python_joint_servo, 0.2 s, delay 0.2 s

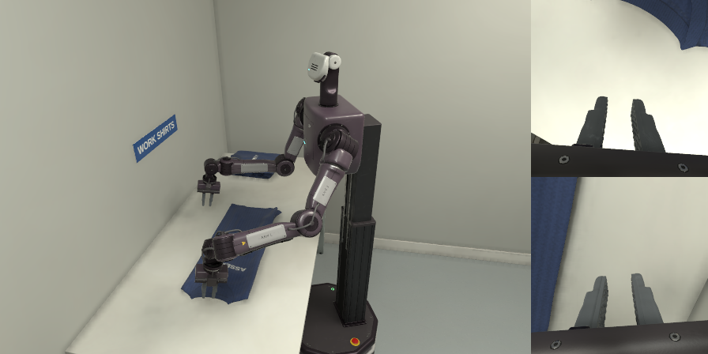R joints 20 1 3 77 -7 -85 -86, 599 -245 922, 21 0 -98, 98 0 21, 24. L joints 36 33 -12 56 -71 -53 -25, 598 386 922, 21 0 -98, -98 -1 -21, 24. Torso joints 875. Base. Camera 500 1391 1909, -11 -88 -47, -99 15 -4
right.servo_j([0.351, 0.019, 0.061, 1.350, -0.128, -1.487, -1.507])
right.gripper.move(0.024)
left.servo_j([0.625, 0.570, -0.212, 0.972, -1.233, -0.927, -0.430])
left.gripper.move(0.024)
torso.move(0.875)
base.move(0.000, 0.000, 0.000)

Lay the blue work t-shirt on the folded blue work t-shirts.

right.servo_j([0.350, 0.019, 0.062, 1.351, -0.128, -1.487, -1.508])
left.servo_j([0.625, 0.570, -0.212, 0.973, -1.233, -0.928, -0.429])
base.move(0.000, -0.008, 0.039)
